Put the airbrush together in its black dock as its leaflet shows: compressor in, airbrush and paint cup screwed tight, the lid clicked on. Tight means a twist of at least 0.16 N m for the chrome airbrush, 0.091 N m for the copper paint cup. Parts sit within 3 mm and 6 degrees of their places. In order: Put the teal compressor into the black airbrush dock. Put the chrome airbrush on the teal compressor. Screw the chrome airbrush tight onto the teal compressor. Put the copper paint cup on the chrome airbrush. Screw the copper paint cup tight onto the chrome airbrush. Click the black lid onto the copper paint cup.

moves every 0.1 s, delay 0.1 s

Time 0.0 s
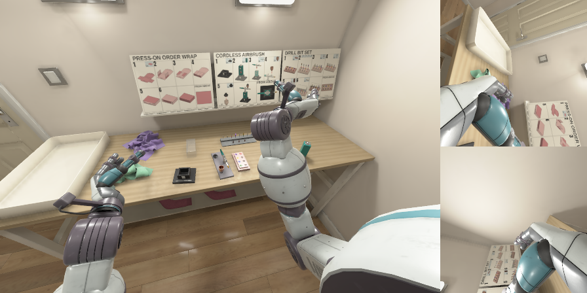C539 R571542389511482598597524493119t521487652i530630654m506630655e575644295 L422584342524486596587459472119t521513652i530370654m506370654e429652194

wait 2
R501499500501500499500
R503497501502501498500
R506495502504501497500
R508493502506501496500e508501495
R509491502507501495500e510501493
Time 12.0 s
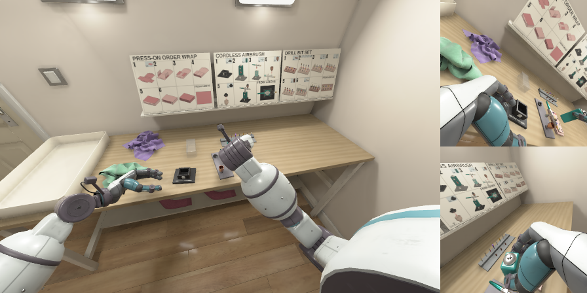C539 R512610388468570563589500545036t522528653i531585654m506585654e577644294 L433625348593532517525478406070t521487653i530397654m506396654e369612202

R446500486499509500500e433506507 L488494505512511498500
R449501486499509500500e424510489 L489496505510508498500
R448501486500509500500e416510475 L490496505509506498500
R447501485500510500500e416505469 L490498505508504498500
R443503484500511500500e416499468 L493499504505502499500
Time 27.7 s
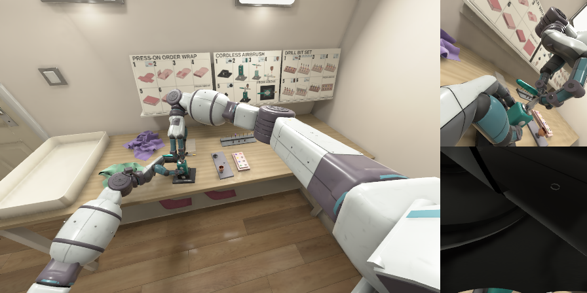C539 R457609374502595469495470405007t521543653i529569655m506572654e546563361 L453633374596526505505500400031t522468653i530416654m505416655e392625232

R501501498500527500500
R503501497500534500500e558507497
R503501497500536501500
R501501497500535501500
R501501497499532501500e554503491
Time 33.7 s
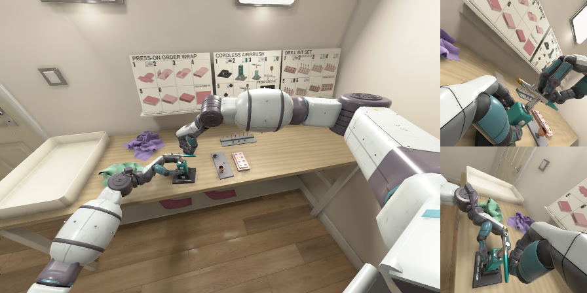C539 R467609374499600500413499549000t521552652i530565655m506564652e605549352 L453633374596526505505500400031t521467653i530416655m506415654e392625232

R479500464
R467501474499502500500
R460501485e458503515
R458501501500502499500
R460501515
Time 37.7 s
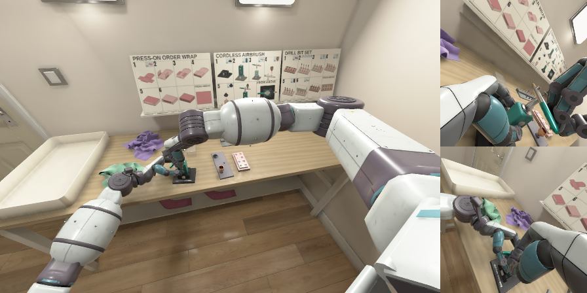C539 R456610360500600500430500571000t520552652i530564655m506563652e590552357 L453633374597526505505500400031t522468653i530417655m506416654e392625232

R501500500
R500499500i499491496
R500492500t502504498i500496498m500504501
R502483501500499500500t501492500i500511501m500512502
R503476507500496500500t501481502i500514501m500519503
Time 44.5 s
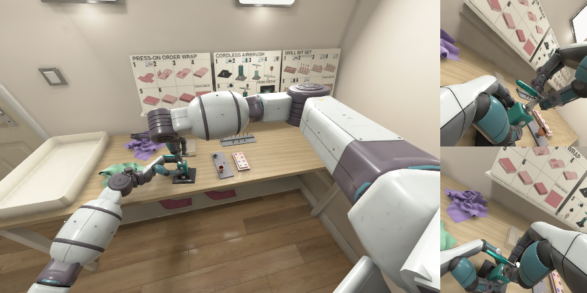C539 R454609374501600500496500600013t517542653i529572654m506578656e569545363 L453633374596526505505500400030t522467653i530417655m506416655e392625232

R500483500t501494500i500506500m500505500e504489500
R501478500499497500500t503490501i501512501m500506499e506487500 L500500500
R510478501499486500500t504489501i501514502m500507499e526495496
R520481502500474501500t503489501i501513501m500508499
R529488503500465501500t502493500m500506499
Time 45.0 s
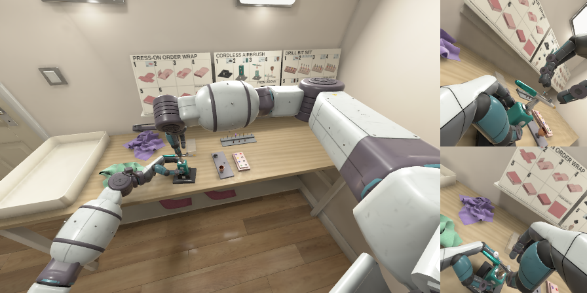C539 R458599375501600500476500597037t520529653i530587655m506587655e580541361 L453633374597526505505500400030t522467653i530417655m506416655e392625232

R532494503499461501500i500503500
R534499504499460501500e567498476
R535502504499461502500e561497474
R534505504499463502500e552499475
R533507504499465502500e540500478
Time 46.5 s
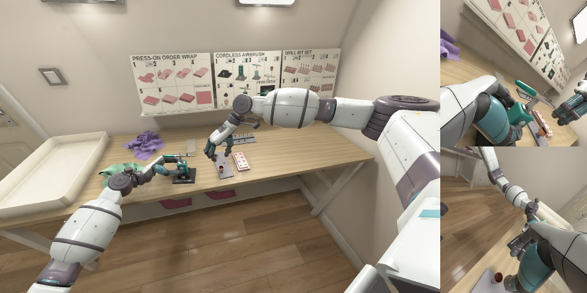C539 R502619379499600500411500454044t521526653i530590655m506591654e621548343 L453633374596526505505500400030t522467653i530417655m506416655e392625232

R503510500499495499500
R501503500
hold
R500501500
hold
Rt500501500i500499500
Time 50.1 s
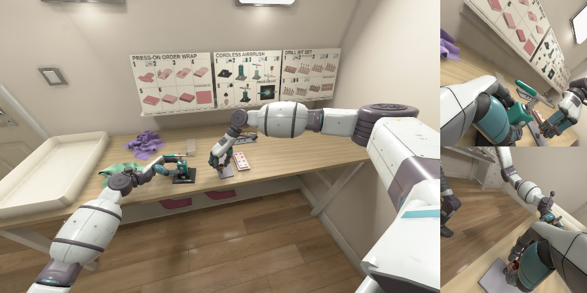C539 R502631380500600500415500448017t521536653i530575655m505574654e617553345 L453633374596526505505500400030t522467653i530417655m506416655e392625232

R489464498500481500500e480490513
R483457498500473500500t501513497i499490497m501495498e470489518
R478453497500466500500t501515496i499489496e458489523
R474452497500462499500t501517495i499488496e447488526 Lt504474492m500510496
R472457496500460499500e441488525
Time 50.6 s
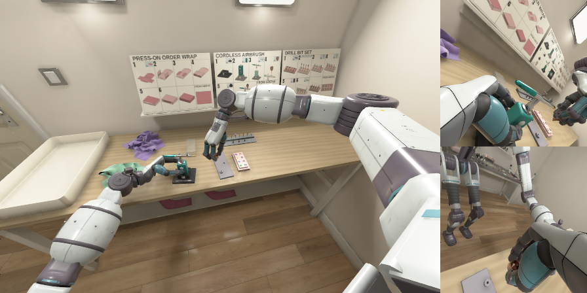C539 R493610378499600500450500413017t521536653i530574654m506574654e601548354 L453633374597526505505500400030t522467653i530417655m506416655e392625232

R471465496499460499500e439489522
R470470496500460499500m500494497e437488519
R470477496500460498500e438489515
R470481496500460499500e438481512
R471488495500460499500e442465508
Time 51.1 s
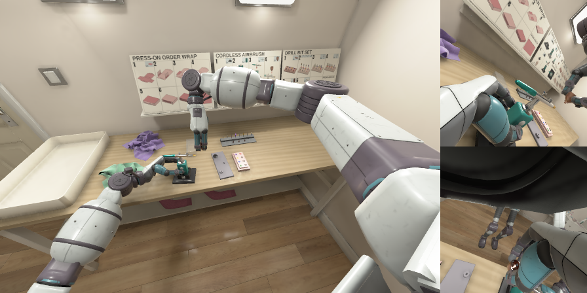C539 R479595376499600499519499402017t521537653i530574655m506573654e571541363 L453633374597526505505500400030t522467653i530417655m506417654e392625232

R472491495501460499500e443452504
R474495496501460499500e445446499
R475499496501460499500e447446494
R481505498501467499500e458461493
R487511499501477500500e473481495
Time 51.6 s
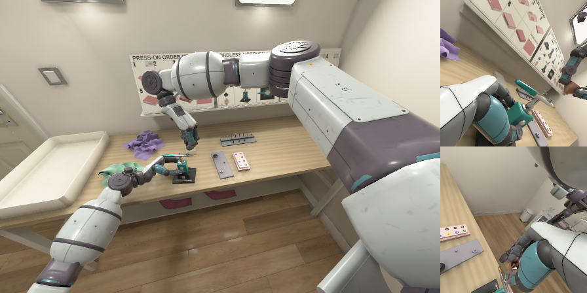C539 R466594374500600499577499436017t521537653i530574655m506573654e546517362 L453633374597526504505500400030t522467653i530417655m506416654e392625232

R494513499501487500500e488497498
R498508500501494500500
Rt501514497i500490497m500496499
R499501499t501511498i500491498m500497499
Ri500491497
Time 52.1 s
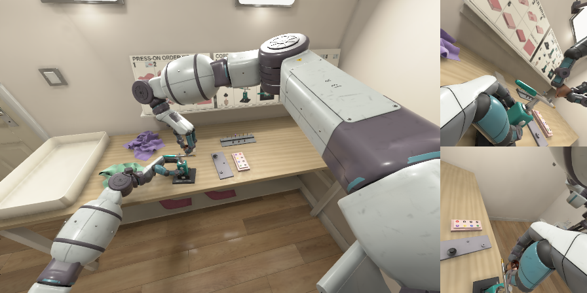C539 R464598374500600500584500446017t521536653i530574655m505574654e542518362 L453634374597526505505500400030t522467653i530417655m506417654e392626232

hold
Rt501512497
R501500500
R500502500501500501500
R500503501
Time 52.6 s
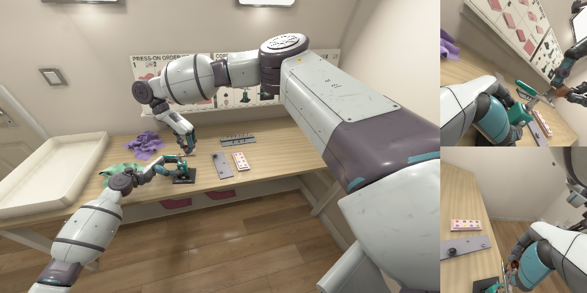C539 R464599374499600501584501446017t521536653i530574655m505574654e542518362 L453634374597526505505500400030t522467653i530417655m506417654e392626232

R500503501501499501500
R500502501
R500502500501500500500
R500503500
R500503499
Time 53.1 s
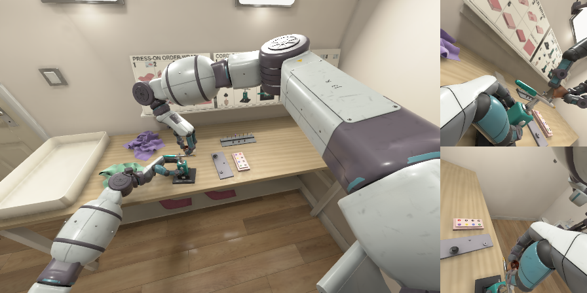C539 R464600375499600502585502447017t521536653i530574655m505574654e542518362 L453634374597526505505500400030t522467653i530417655m506417654e392626232

R500503500 Lt502474493
R500502500
R500502500
Rt502513496m501496498
R500501499500513500500t502512497e502502501
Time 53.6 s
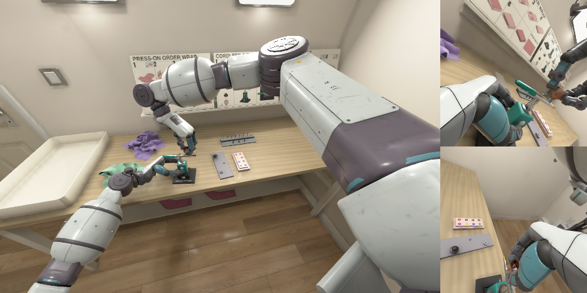C539 R464601375499600502585502447017t521536653i530574655m506574654e542519362 L453634374597526505505500400030t522467653i530417655m506417654e392626232

R500501498500534500500
R501501498500549500500t501513497i499491497e522508503
R500500499500554500500t501514496i499490497e530505502
R500500498499554501500t501516495i499489496m500495498e535503502
R499501498499554501500t502517495i499488496
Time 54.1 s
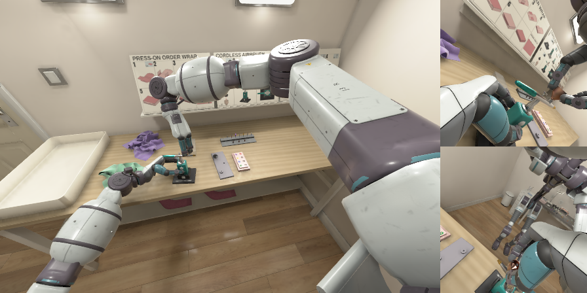C539 R464600374502600503512502401017t521536653i530574654m506574654e553520363 L453633374597526505505500400030t522467653i530417655m506416654e392625232

R499501498499555501500e550501498
R499501499499555501500
R498501499500554501500e551494493
R498501499500554502500e551488490
R497500499500552502500
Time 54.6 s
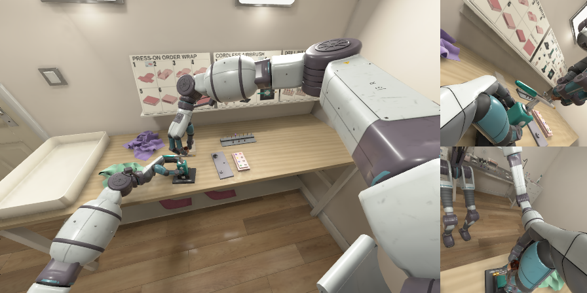C539 R463601373504600501432504427017t522536653i530574654m506573654e577518360 L453633374597526504505500400030t521467653i530417655m506416654e392625232

R498501500500548502500e537479487
R498501501500544502500
R498500500500538502500e515466487
R498500500501533502500
R498501500501531501500
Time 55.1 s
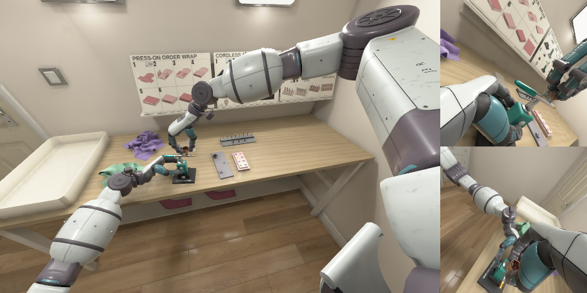C539 R462600373503600498400502498017t521536653i530573654m506573654e587502354 L453633374597526504505500400030t521467653i530417655m506416654e392625232

R499501501501528501500
R499500501501523500500e476451485
R500500501500519500500e482469490
R500501500500518500500e491483494
R500501500500518500500e497495498
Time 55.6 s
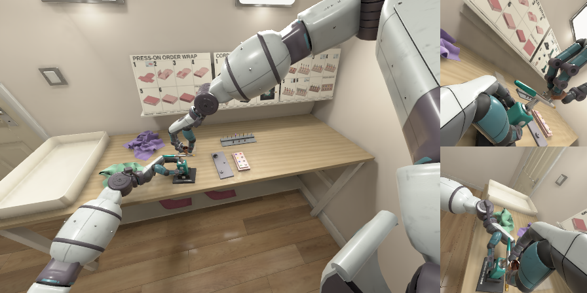C539 R462601373502600497406503533017t521536653i530573654m506573654e580484348 L453633374597526504505500400030t521467653i530417655m506416654e392625233

R499501500501519500500e504508503
R498501500501524499500e512524509
R499501501501530499500e514539514
R499502502501534500500e510545516
R499502503501540500500e498544517
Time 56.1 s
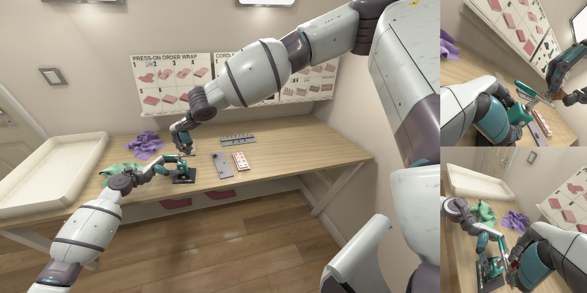C539 R461601374501600497431503572017t521536653i530573654m506573654e584497353 L453633374597526504505500400030t521467653i530417655m506416654e392625232

R499502502501545500500
R499501502501549499500e460507511
R499501501501552498500e446495508
R500501501501554498500e441494506
R501501501501554498500
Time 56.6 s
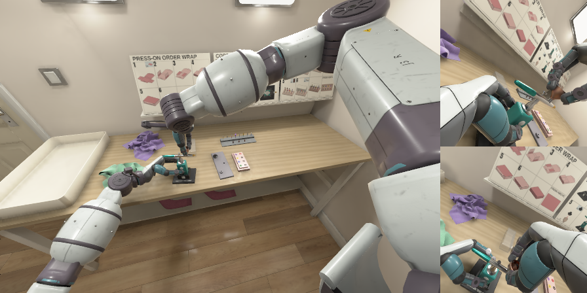C539 R462600375497600497512503599017t521536653i530573654m506573654e567502358 L453633374597526504505500400030t522467653i530417655m506416654e392625233

R501501501501553498500e447501503
R501501501500550498500
R500500500500538498500e464502500
R500500500500521498500
R500500500500508499500e489495498
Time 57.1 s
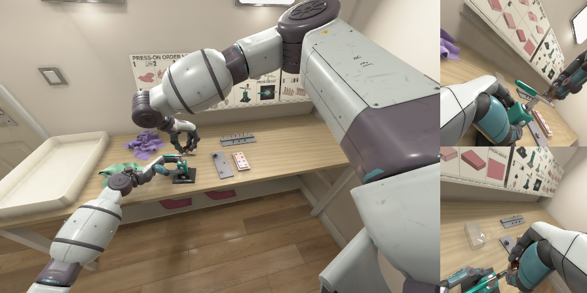C539 R462601375497600500575502566017t521536653i530573654m506574654e549503359 L453633374597526504505500400030t522467653i530417655m506416654e392625232

Rt503515497i499491497m500496499
R500500500500501499500t503517496i499490497
Rt504518495i500489496m500495498
Rt503517495
Rt501508498i500495498m500498499
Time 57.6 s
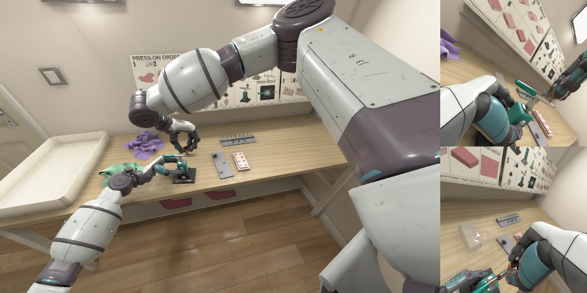C539 R463601375498600500577502564017t521536653i530574654m505574654e547502358 L453633374597526505505500400030t522467653i530417655m506416654e392625232

Rt500499500i499500500m501500500
Ri499501500m500501500
Rt500499500m500501500
Ri500501500m500501500
Rt500499500i500502500m500502500
Rt500495500i500506500m500506500
Rt501491500i500511500m500512500
Rt501494500i500509500m500509500
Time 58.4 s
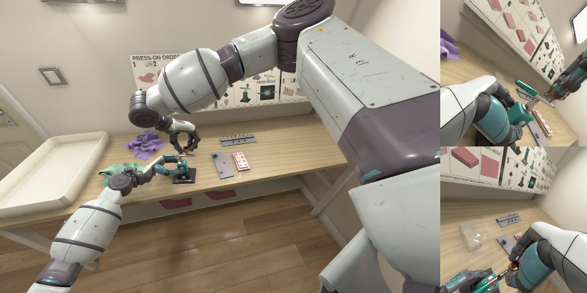C539 R462601376498600500577502564028t521531653i529579655m505579654e547502358 L453633374597526504505500400030t522467653i530417655m506416654e392625232

Rt501498500
Rt500502500
hold
R500500500500497500500
R500500500500492500500t500501500
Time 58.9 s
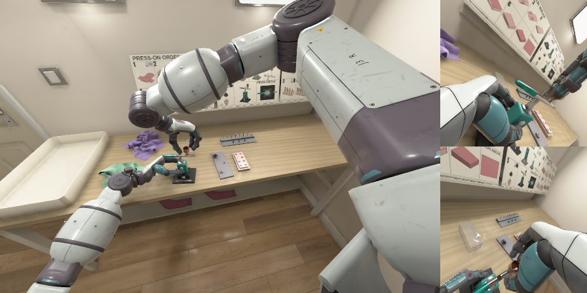C539 R462601375498600499576502565038t521529653i529587655m505587654e547502358 L453633374597526504505500400030t522467653i530417655m506416654e392625232

R500500500500480500500e514494499
R501500499500466500500
R501499498500454500500e540493498
R502500498500446500500e552497497
R501499499500442501500e560501495
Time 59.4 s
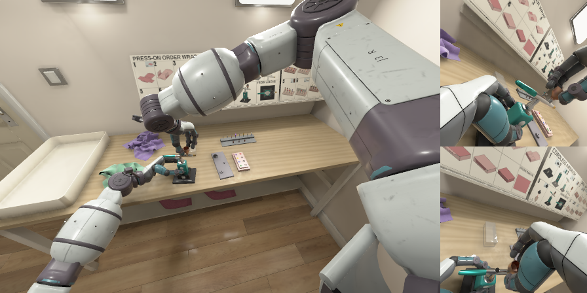C539 R462601375501600499512501599037t521529653i529587655m505587654e562499357 L453633374597526505505500400030t522467653i530417655m506416654e392625232

R501500498499441501500e564504493
R501499498499444502500
R501499499500450502500e551508491
R501499499500455503500
R500499500499463503500e525498492
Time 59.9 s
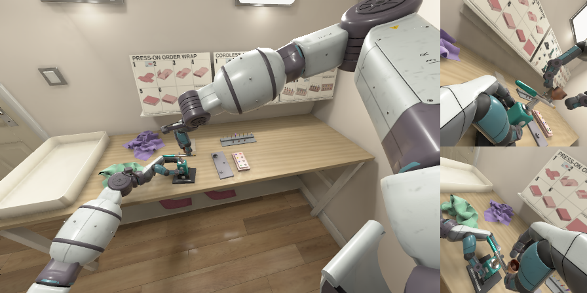C539 R463600374502600500428501570037t521529653i529587655m505587654e587501354 L453633374596526505505500400030t522467653i530417655m506416654e392625232

R500499500499470502500e513490493
R500499501499474502500
R500501500499475501500
R500499501500476501500e510513501
R499499501500476501500e513530505
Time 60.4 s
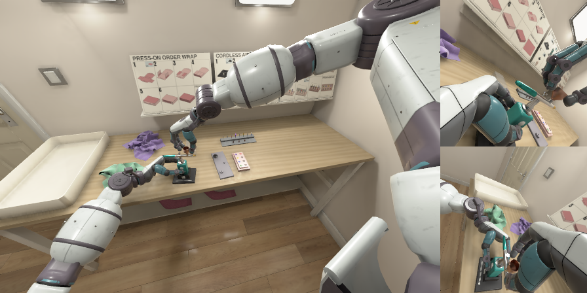C539 R463600374501600501406501534037t521529653i529587655m505587654e592501352 L453633374597526505505500400030t522467653i530417655m506416654e392625232

R500501501499476501500e516544507
R500501501499475501500e513546507
R500501500499475501500e506543507 Lt503473492m500509498
R500500500499472500500
R500501500499469500500
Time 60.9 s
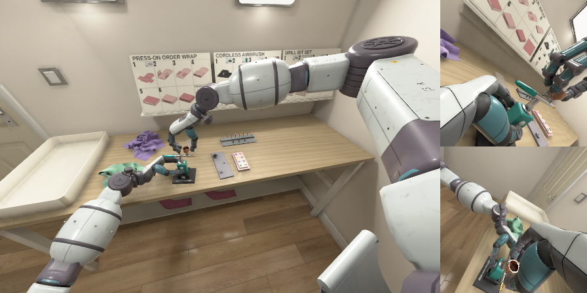C539 R463600374500600501401500489037t521529653i529587655m505587654e595521355 L453633374596526505505500400030t522467653i530417655m506416655e392625232

R499499500499466500500
R499501500499462500500e474517510
R499501500499455499500
R499500500499449499500e451512513
R499501499499445499500
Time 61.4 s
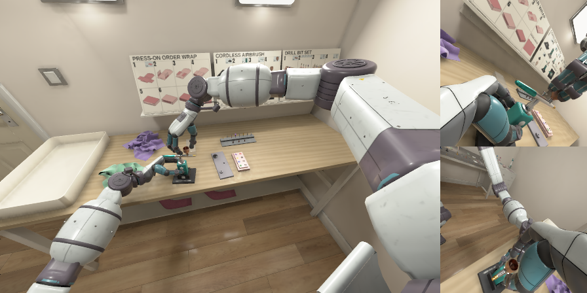C539 R463600375499600501435500424037t522529653i529587655m505587654e581531361 L453633374596526505505500400030t522467653i530417655m506416655e392625232

R498500499500443499500e439503510
R499501499500441498500e436497507
R499499500501441497500e439489503
R499499499501441497500e445489500
R499499499501442497500e451486498
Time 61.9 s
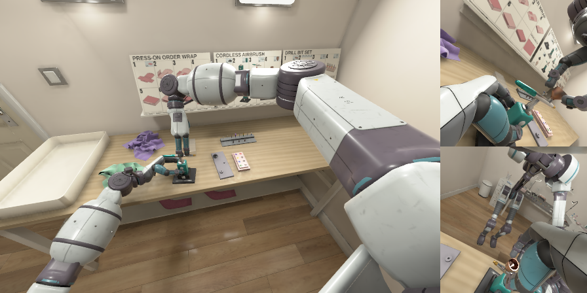C539 R463600374498600499533500406037t522529653i529587655m505587654e553530364 L453633374596526504505500400030t522467653i530417655m506417655e392625232

R500499499501444498500e461477496
R501499500502450498500e470471495
R501498500502468498500e482474495
R501499500501485498500e488481496
hold
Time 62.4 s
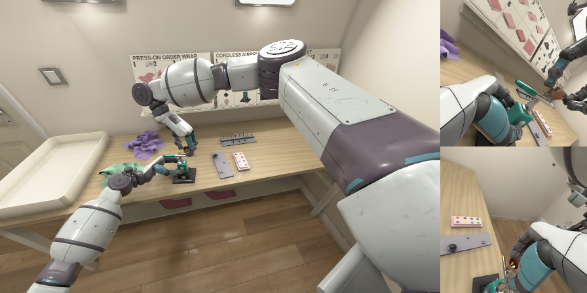C539 R463600374499600499586500450037t522529653i529587655m505587654e541519362 L453633374596526505505500400030t522467653i530417655m506416655e392625233

R500501500501499499500
hold
hold
Rt500502500i500498500m500498500
Rt500505500i500495500m500495500
hold
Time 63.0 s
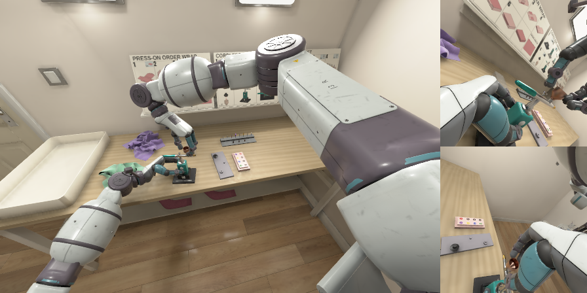C539 R462600374500600500587500450035t522530653i529586655m505586654e540518361 L453633374596526505505500400030t522467653i530417655m506416655e392625232

Rt500504500i500495500m500495500
Rt500504500i500495500m500495500
Ri500495500m500495500
Rt500504500i501500500m500495500
Rt500499500m500495500
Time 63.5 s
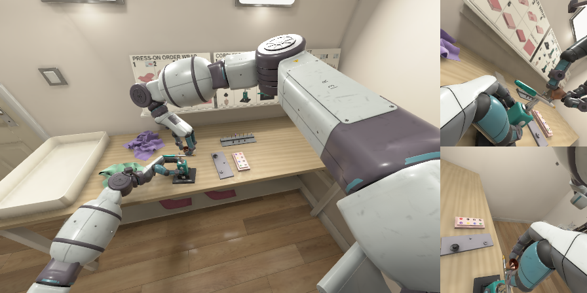C539 R463600374500600500587500450022t522536653i530580655m505577654e540518361 L453633374596526505505500400030t522467653i530417655m506416655e392625232

Rm500495500
Rm500495500
R501501500500505500500m500495500
R501501500500525500500m500495500
R500501500500546500500t500505499i499496499m500499499e518509503
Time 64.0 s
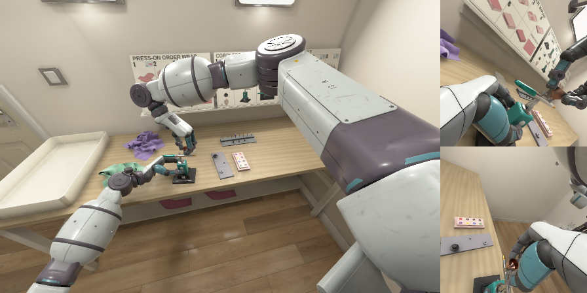C539 R463600374500600500584500445020t522535653i530581655m505570655e541520362 L453633374596526505505500400030t522467653i530417655m506416655e392625232

R500500501500557500500t501512497i499492498m501498498e529507503
R500499501500559501500t501518495i499488496m501497497e538505503
R501499500499559501500t502517496i500489497e549503501
R501499501499560501500t503516496m500496498
R501499501500560501500e560499496
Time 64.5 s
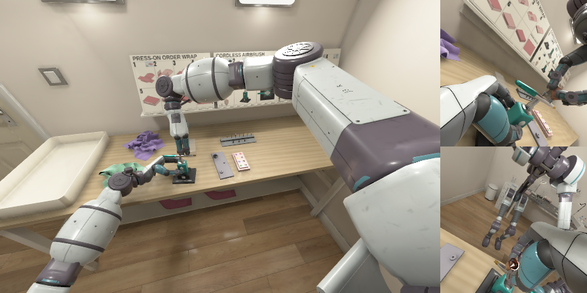C539 R463601374501600501498501400015t520538653i530578654m506569653e560522363 L453633374596526505505500400030t522467653i530417655m506416655e392625232

R501499500500559502500i499489497e561492492 Lt502474492i499519493m500510496
R501499500500558502500t504515496e559486489
R501499500500556502500e552482486
R501499499500549503500
R501499499501542503500e529473486
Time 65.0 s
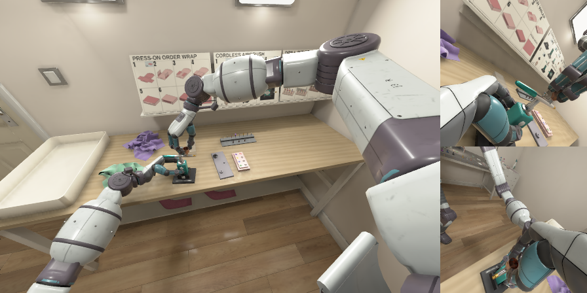C539 R463601375502600500413502450014t521539653i530579655m506568653e586514357 L453633374596526504505500400030t521468653i529418654m506417655e392625233

R501500500500538502500
R500499499500530502500e504463488
R499499499501522501500
R500500500501518500500
R500500500501518500500
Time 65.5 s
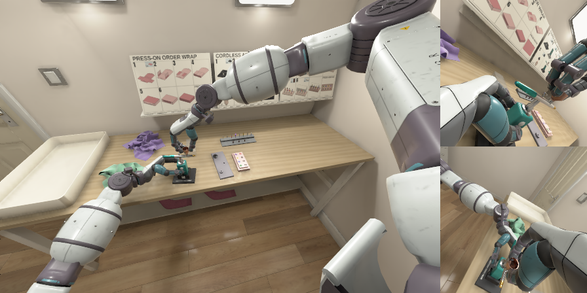C539 R463601374500600499400500503014t521539653i530579655m506568653e587496352 L453633374597526504505500400030t521468653i529418654m506417654e392625233

R501499500501517500500e479460488
R500499499501517500500e485470490
R500500499500517500500e493486495
R501500499500518500500i500488496m500498499e500496498
R500500500501519499500e506509503
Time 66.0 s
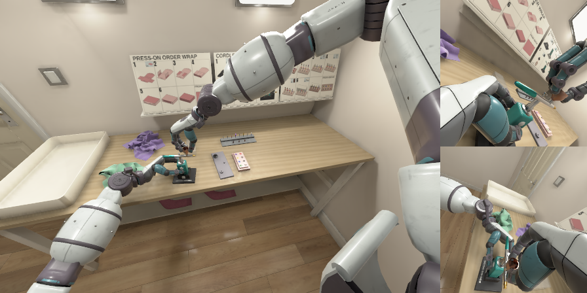C539 R463601374500600499406500534014t521539653i530579655m506568653e583485348 L453633374597526504505500400030t521468653i529418654m506417654e392625233

R499500499501520499500e512522507
R499500500501520500500e514529509
R500500500501520500500e511529509
R499500500501523500500t505515496m500498500e507531510
R499501499500532499500e498536513
